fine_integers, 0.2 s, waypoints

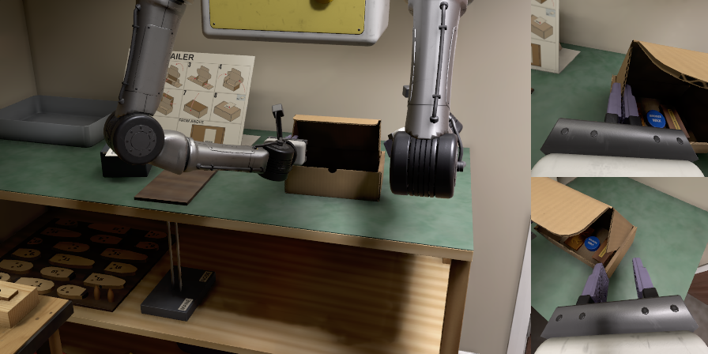R 285 -174 991, 70 47 -53, 64 -75 17, 40. L 316 89 959, 99 3 -11, 3 -100 -2, 2. Base. Camera -1067 -268 1468, 88 27 -39, 29 -96 -1
28546,-17372,99125,-23947,-10063,-14030,4021,31552,8894,95917,-23146,-131,-20717,220,0,0,0

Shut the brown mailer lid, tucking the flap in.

29968,-17910,102238,-23278,-13539,-10428,8021,31551,8868,95933,-23155,-185,-20778,31,-4,0,-2
